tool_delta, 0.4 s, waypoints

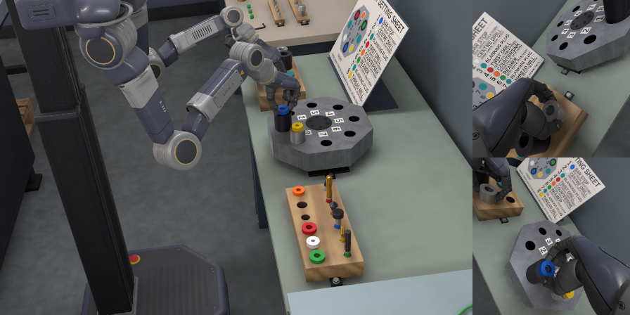R 51 892 1477, 1 100 1, 82 -1 58, 27, tips 15 25 125, 25 67 126, 6 66 125, -10 43 56, -22 41 51. L 20 953 1746, 0 100 0, -94 0 34, 33, tips 15 -23 124, 24 -71 125, 6 -71 125, -9 -40 58, -21 -40 53. Base. Camera 1820, -5 58 81, 100 9 0

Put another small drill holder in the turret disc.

R500499489501500500510t500495500i500506500m500505500r500500500l501499501 L499499441500500501485t504462485i498520494m500519492r499499499l500498498 B500500500
